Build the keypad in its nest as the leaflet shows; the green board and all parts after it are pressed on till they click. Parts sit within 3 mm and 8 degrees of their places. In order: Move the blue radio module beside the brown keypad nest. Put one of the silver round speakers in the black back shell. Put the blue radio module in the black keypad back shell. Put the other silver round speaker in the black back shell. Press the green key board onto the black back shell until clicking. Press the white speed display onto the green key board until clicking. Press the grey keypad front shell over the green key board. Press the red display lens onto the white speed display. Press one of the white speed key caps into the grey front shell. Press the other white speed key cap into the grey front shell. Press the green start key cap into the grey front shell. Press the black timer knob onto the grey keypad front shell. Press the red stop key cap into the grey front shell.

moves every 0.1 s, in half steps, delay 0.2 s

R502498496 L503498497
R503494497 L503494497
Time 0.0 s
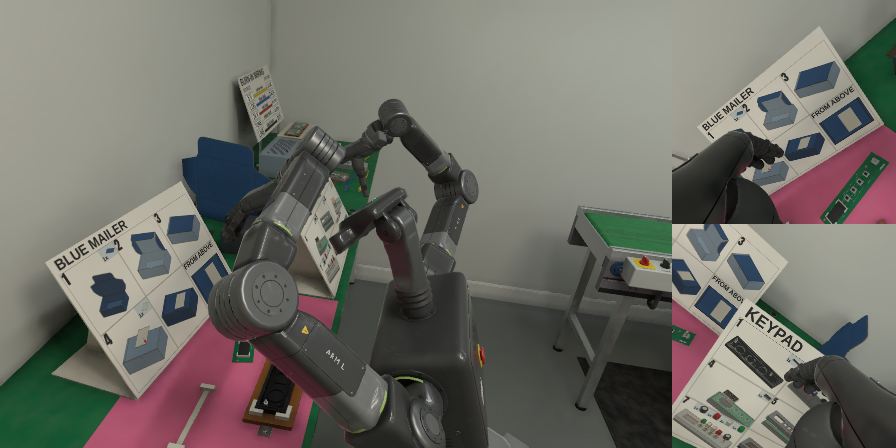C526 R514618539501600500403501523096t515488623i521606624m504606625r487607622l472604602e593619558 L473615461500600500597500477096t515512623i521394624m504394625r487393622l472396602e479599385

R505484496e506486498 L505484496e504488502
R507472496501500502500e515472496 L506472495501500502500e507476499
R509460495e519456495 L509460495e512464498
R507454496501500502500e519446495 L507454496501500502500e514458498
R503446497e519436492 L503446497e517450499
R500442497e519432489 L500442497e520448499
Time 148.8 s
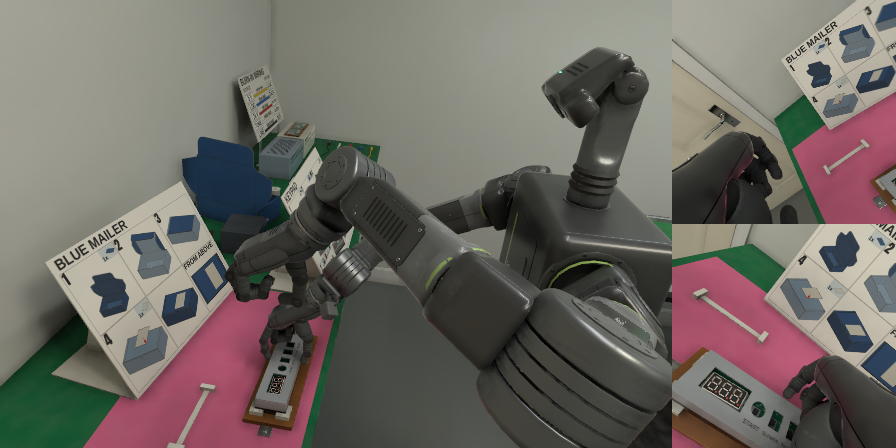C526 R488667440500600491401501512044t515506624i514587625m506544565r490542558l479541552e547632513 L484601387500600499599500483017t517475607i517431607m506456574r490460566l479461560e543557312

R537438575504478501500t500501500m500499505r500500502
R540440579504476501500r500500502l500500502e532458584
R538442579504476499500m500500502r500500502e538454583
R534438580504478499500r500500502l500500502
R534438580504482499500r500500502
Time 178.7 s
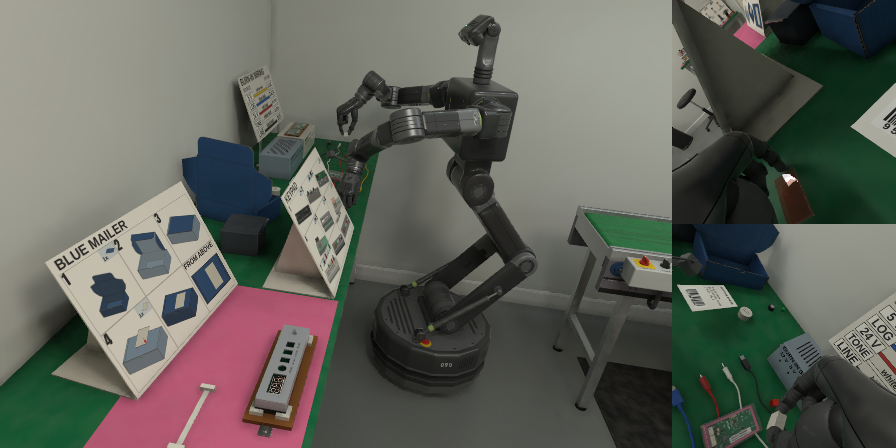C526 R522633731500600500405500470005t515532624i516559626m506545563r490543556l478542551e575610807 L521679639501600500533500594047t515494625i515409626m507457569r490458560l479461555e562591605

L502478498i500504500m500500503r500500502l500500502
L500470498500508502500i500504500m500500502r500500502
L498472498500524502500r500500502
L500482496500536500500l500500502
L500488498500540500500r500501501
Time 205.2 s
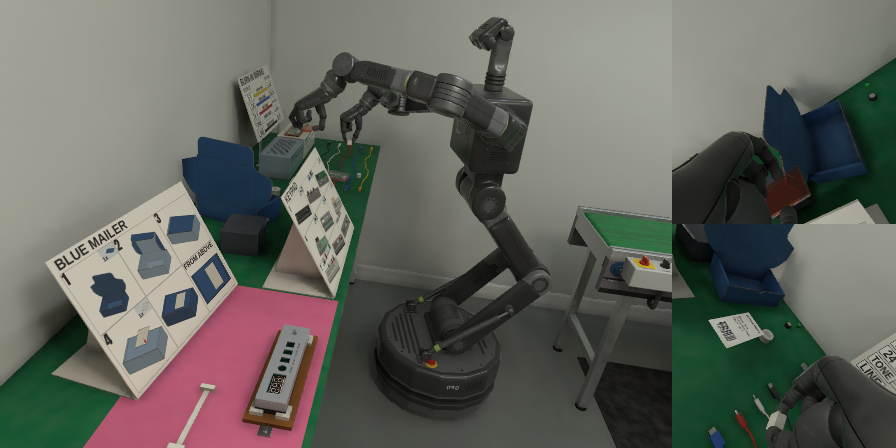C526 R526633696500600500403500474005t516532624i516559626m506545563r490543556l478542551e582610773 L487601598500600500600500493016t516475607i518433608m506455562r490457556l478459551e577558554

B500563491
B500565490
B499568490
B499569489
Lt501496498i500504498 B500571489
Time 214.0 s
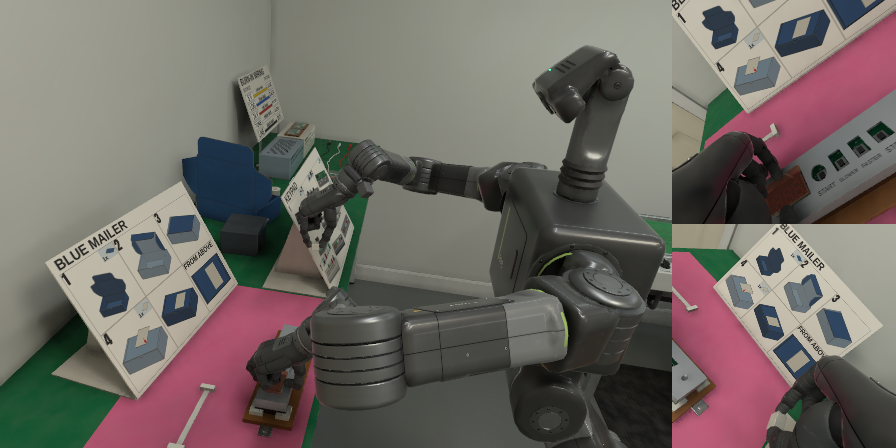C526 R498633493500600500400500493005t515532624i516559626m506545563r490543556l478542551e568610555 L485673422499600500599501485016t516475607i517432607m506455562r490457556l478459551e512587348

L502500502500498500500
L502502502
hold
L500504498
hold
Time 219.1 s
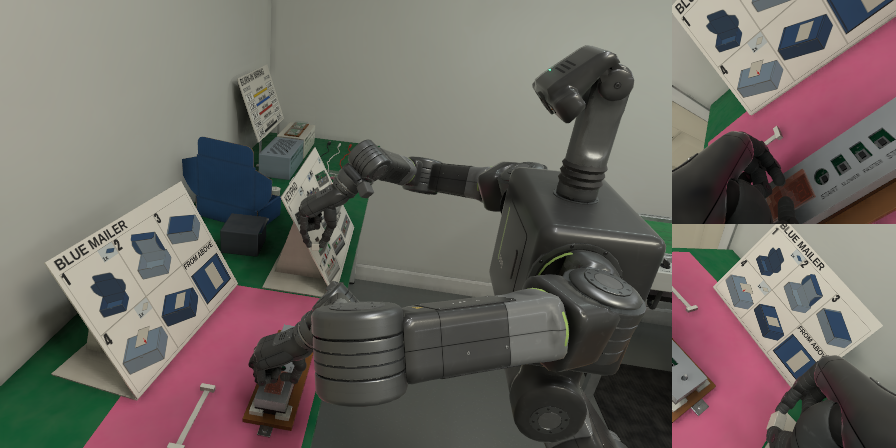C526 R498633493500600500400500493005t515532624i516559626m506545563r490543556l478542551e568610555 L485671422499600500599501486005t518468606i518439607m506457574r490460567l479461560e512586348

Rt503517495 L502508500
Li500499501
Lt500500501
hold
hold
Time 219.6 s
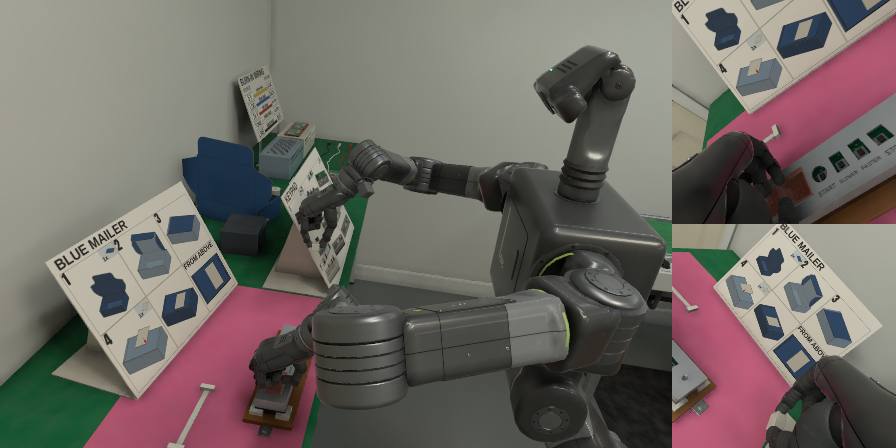C526 R499633492500600500400500493005t516532624i516559626m506545563r490543556l478542551e568610555 L485672422499600500599501486005t517468606i518439607m506457574r490460566l479461560e512586348

R495506482500504500500 L504486497t500506501i499493501
R490514463500506500500 L506464497t500507501i499492501
R488520447500508500500 L504436489t500506501
R492522445500510500500 L505422479t500501500i500499500
R493522440500512500500 L510414460i500501500
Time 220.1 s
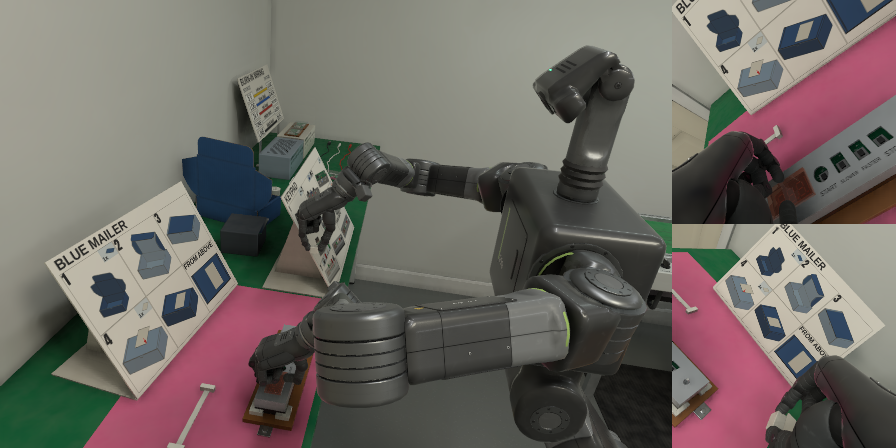C526 R497635487500600500400500496005t516532624i516559626m506545563r490543556l478542551e563613551 L486666421499600500599501486015t517474607i517431608m506457574r490460566l479461560e513583346

R493524438502512500500 L516416443
R491526437502510500500 L518418431500502500500i500501500e557452423
R491528437500510502500 L517420425
R493526438500510502500 L519422426500502498500
R493526438500510500500 L522424428498502498500
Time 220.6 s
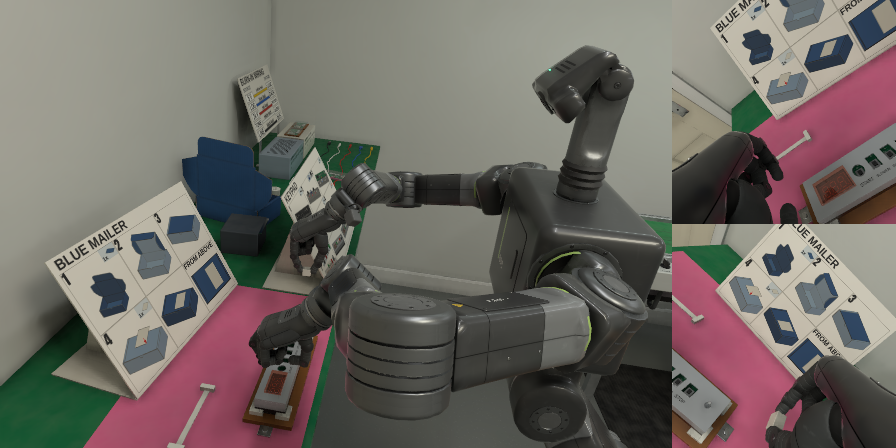C526 R494641473501600500400501504005t516532624i516559626m506545563r490543556l478542551e552618539 L488647409498600500599502485014t517473607i517432608m506457574r490460566l479461560e524571329

R493526436500508500500 L522424428
R491528437500508500500e469512444 L518428429498502498500
R491526439500508500500 L515438439
R491524441500508500500 L509456454500502500500
R491528443498508500500 L506476475
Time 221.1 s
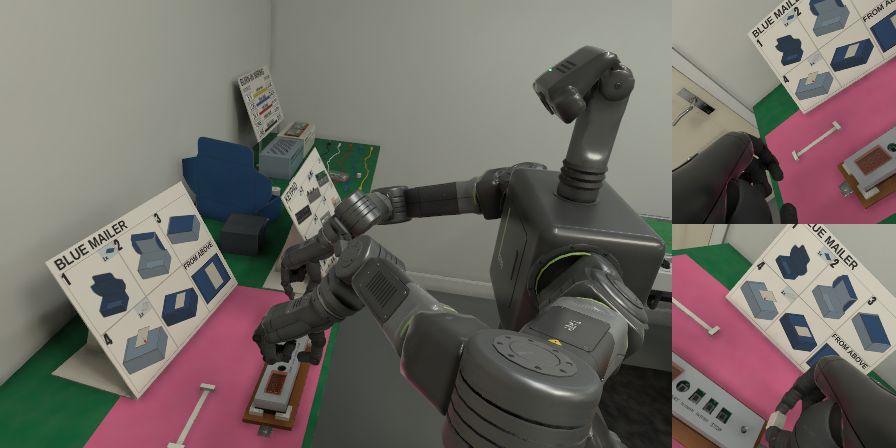C526 R491649457501600500401501513005t516532624i516559626m506545563r490543556l478542551e543622524 L492629391499600500599501484014t517473607i517433608m506457574r490460566l479461560e543569311

R492530447498508502500
R493534453500506502500
R494534460t500517495 L501498504
R496536470500502500500
R497536480
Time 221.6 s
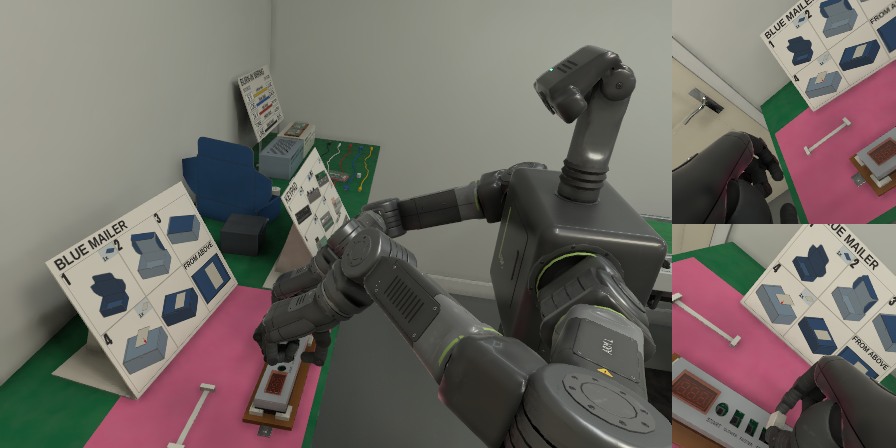C526 R488657443501600501402500519005t516532624i516559626m506545563r490543556l478542551e539627511 L493625386499600500599501483014t517473607i517433608m506457574r490460566l479461560e547570308

R498530486
R501522490
R501510494
hold
R500498502
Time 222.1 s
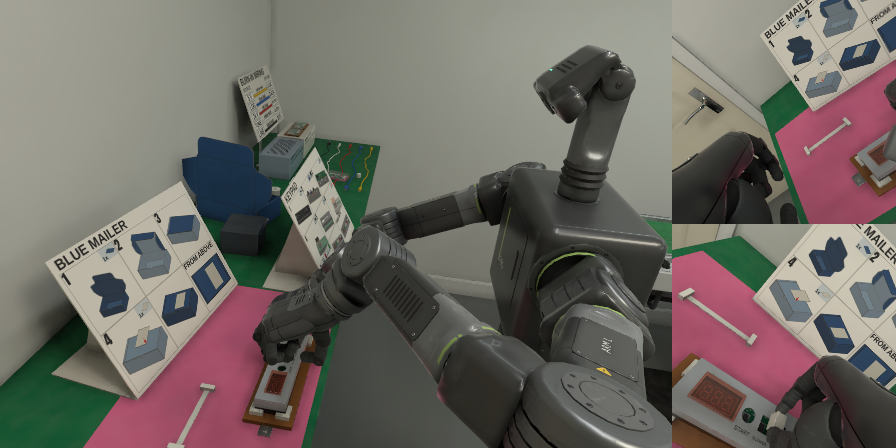C526 R487664439501600500402501519005t515532625i516559626m506545563r490543556l478542551e540630507 L493625386499600500599501483014t517473607i517433608m506457574r490460566l479461560e547570308

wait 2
R502498502
Rt502517494
R502504502
R500510502e498498502
R500508502500500498500
hold
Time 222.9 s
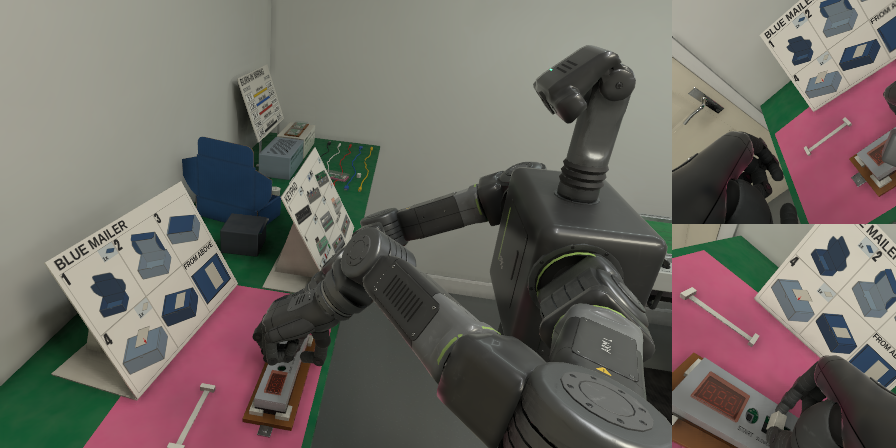C526 R487666439501600500402501519005t515532624i516559626m506545563r490543556l478542551e540630507 L493625386499600500599501483014t517473607i517433608m506457574r490460566l479461560e547570308

L502496502
hold
hold
R504500499498500500500
R504502499
R504504501
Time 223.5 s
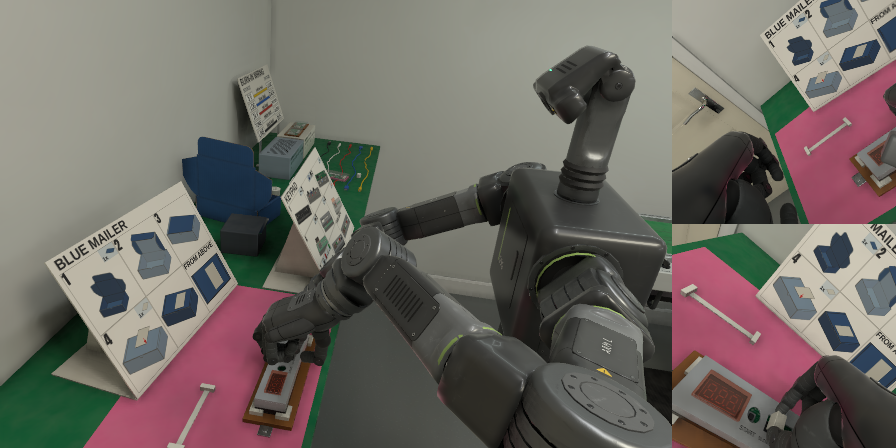C526 R487666438501600500402501519005t515532624i516559626m506545563r490543556l478542551e540630508 L493625386499600500599501483014t517473607i517433608m506457574r490460566l479461560e547571308

R502506502
R502506502
R500504502
hold
hold
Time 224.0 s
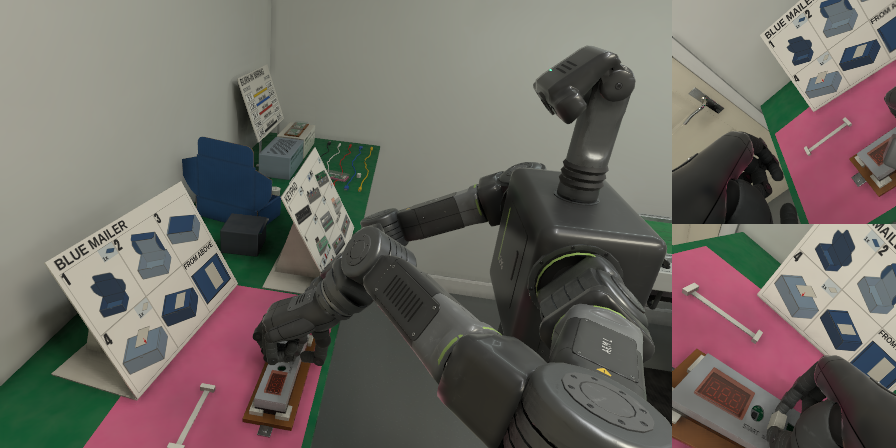C526 R487668438501600499402502519005t515532624i516559626m506545563r490543556l478542551e540630508 L493625386499600500599501483014t517473607i517433608m506457574r490460566l479461560e547571308

hold
Rt502513496i503486495
Rt501504499i501495499
Rt500499500i500501500
Rt500499500i499501500
Rt500499500i499502500
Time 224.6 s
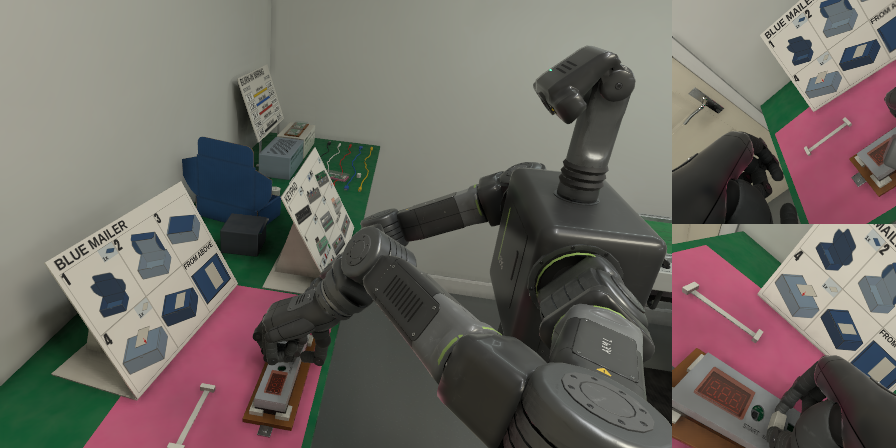C526 R487668438501600500402501519006t515531624i516559626m506545563r490543556l478542551e540630508 L493625386499600500599501483014t517473607i517433608m506457574r490460566l479461560e547571308

Rt500498500i499502500
Rt500496500i499506500m500500502r500499501l500499501
Rt500496500i500507499m500501504r500500503l500499504
Rt500498500i500507499m500499507r500499505l500499503
Rt500501500i500503500m500499504r500497505l501498504
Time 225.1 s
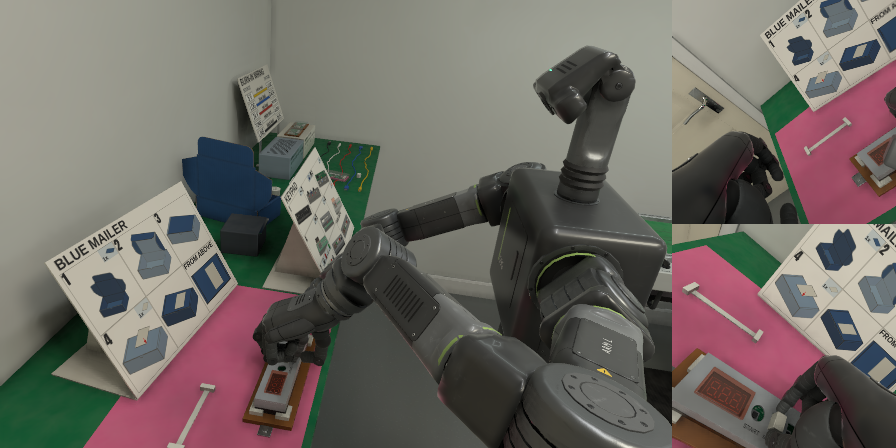C526 R487668438501600499402502519012t515527624i515564626m507545564r490543556l478541552e540631508 L493625386499600500599501483014t517473607i517433608m506457574r490460566l479461560e547571308

R502496502500500502500i500499500m500498505r500498505l501498503
R504482501501500508500m500499504r500499504l501499503
R506468501502500512500i500498500
R504472501501500510500m500500502r500500502l500500502
Rm500501502r500500502
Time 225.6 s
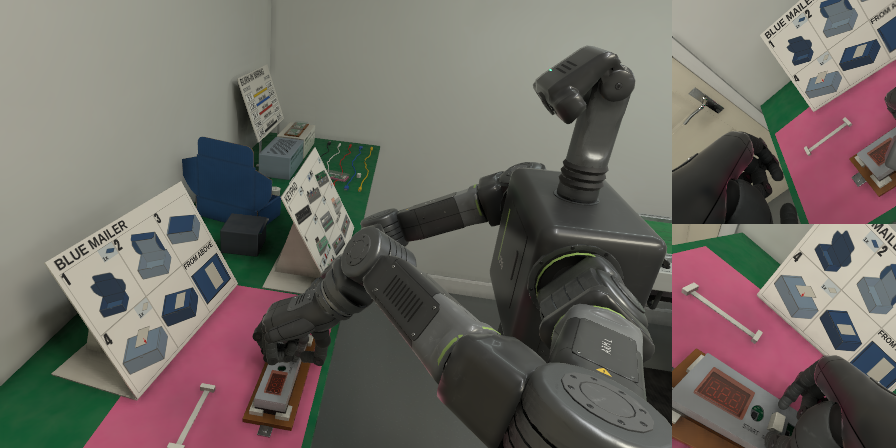C526 R487666438498600500402498519012t515527624i515567625m507543572r490540564l479539558e540630508 L493625386499600500599501483014t517473607i517433608m506457574r490460566l479461560e547571308

hold
hold
hold
R504498501t500503500i500498500
R505498503t500505500i500495500
Rt500505500
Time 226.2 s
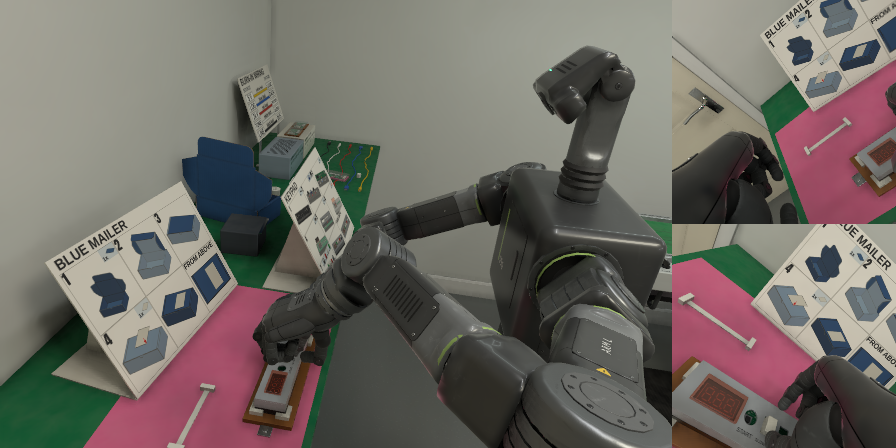C526 R487664438495600501402495519012t515528624i515566625m507544574r490540566l479539559e540630508 L493625386499600500599501483014t517473607i517433608m506457574r490460566l479461560e547571308

Rt500505500i500495500
R502502502t500505500i501495500
R502508502t500505500i501495500
R503510504t500502499i500497499
R503510504t500510497i501490497m500500498r500500498l500501499
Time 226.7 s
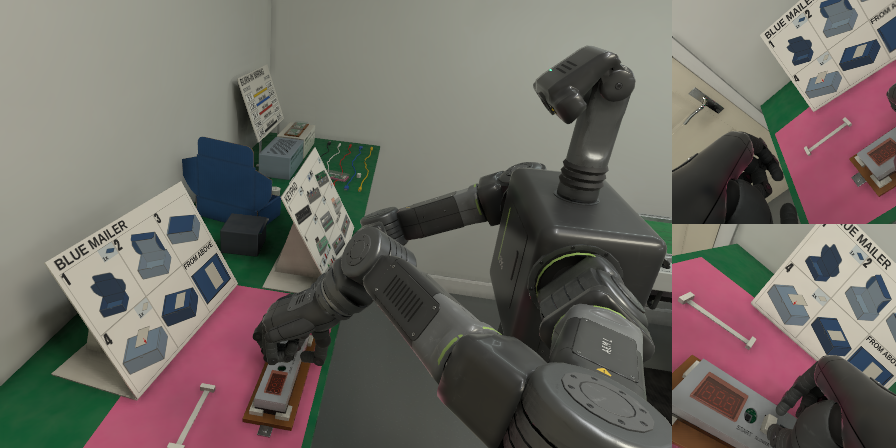C526 R488665439495600501402495519000t515536625i516558626m507544574r490540566l479539559e540630508 L493625386499600500599501483014t517473607i517433608m506457574r490460566l479461560e547571308

R502510502t500502499i500498499m499500500r500499500l500501500
R502510500t500507498i501494498m500500498r500500499l500501499
Rt501504499i501496499m500500498r500500498l500500498
R502510500i501495499m500500497
Rt501506498i501494498m500500497r500500497l500500498
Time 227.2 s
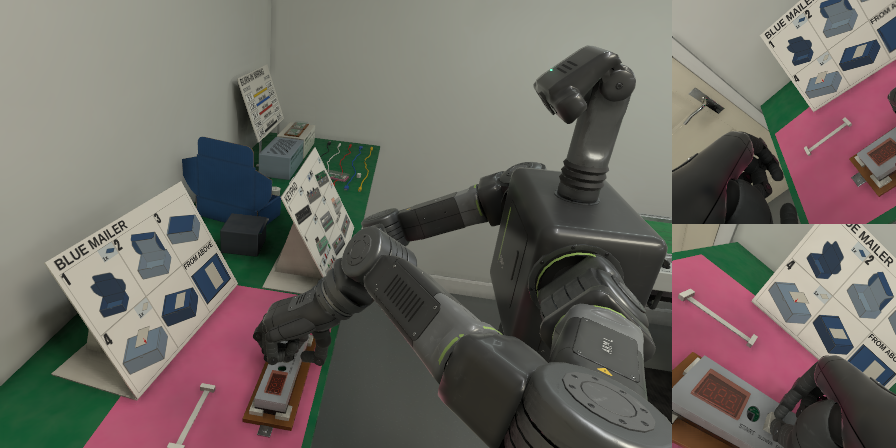C526 R488666439495600501402495520000t515540623i516554624m506544573r490540565l478540558e541631509 L493625386499600500599501483014t517473607i517433608m506457574r490460566l479461560e547571308

Rt501507498i501494498m500500497r500500497l501501498
Rt501508497i501493497m500500497l501501498
Rt501509497i501492497m500500497r500500497l501501498
Rm500500497l500500498
R502506502t502507498i501495498m500500499l500500499
R504500499t501498499i500504500m500500502r500500502l500500502
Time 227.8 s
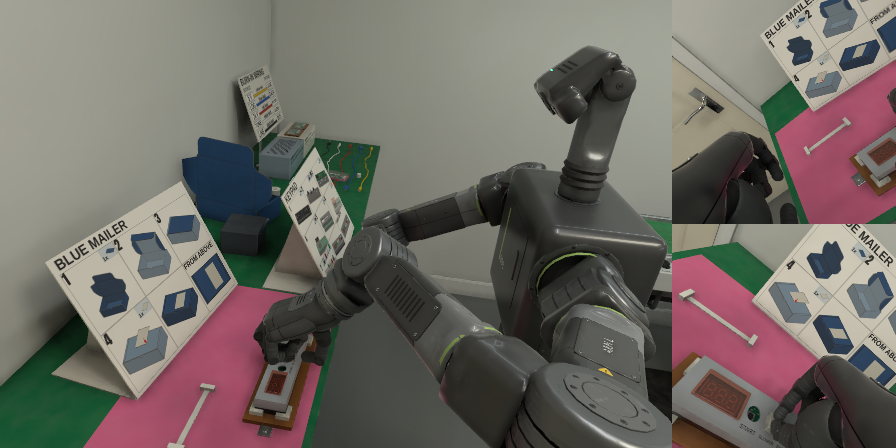C526 R488666439495600501402495520000t514540623i517552624m506544567r490540560l479541554e541631508 L493625386499600500599501483014t517473607i517433608m506457574r490460566l479461560e547571308

R504488499t501488501i499513502m500499505r500500504l500499502
R502468502t500484501i498516502m500500504l500499505
R503444510500498500500i498513501e487472510
R509430523500492500500m500500502r500500502l500500503
R516432542500482500500m500500502r500500502
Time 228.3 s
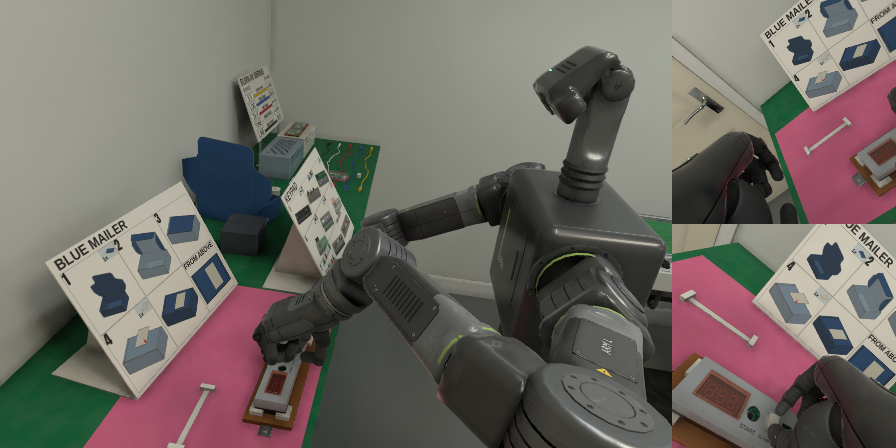C526 R488661439495600501402495519014t515527624i515567625m506544571r490540563l479539558e539629509 L493625386499600500599501483014t517473607i517433608m506457574r490460566l479461560e547571308

R524446565500472498500r500500502
R530454580502466498500m500500502r500500502
R535456586502464498500
R537452584502462498500e550464602
R536452580499462496500e555460597
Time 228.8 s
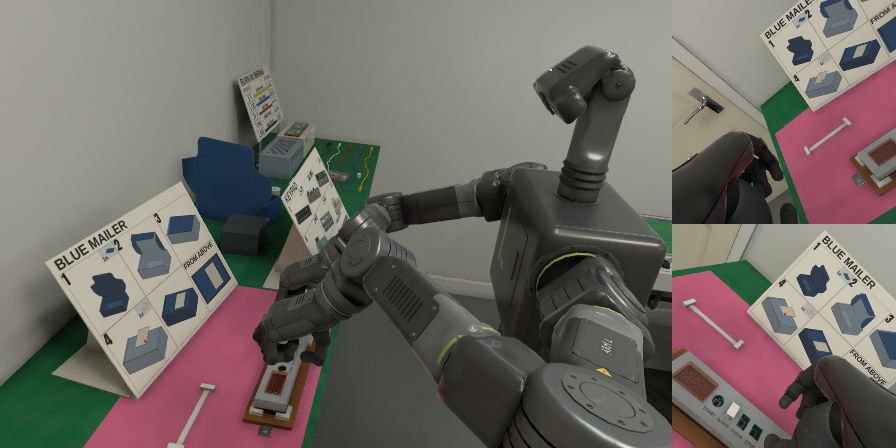C526 R493649452496600501400496499017t515524624i515569625m507544574r490540566l478539559e545622528 L493625386499600500599501483014t517473607i517433608m506457574r490460566l479461560e547570308

R534454578499462496500e562460592
R532458578499464496500
R532458580500464498500
R532458582502462498500
R534458582502462498500
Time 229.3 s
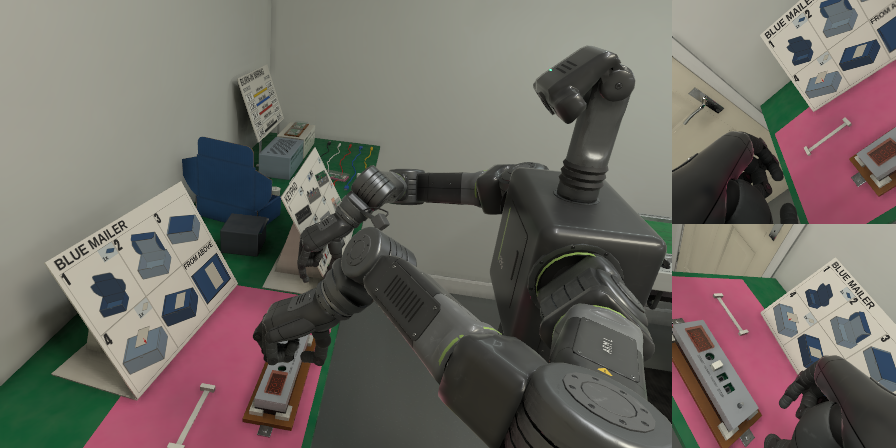C526 R502637471498600500406498467017t515524624i515569625m507544574r490540566l478539559e562612550 L493625386499600500599501483014t517473607i517433608m506457574r490460566l479461560e547571308

R535456584499462496500
R534462576499466496500
R527470561500472498500
R518480540500482498500
R509490517
